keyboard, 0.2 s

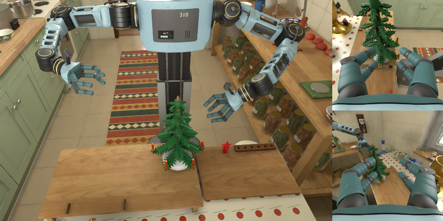R -262 469 669, 88 21 -42, -43 0 -90, 50, tips 19 -33 131, 19 33 131, -19 33 131, -19 -33 131. L 166 633 684, -82 57 -5, -7 0 100, 48, tips 19 32 131, 19 -32 131, -19 -31 131, -19 31 131. Base. Camera 948, -2 67 74, 100 2 0

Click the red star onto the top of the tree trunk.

L> d28 f50 w7 x1 index 0 1 0
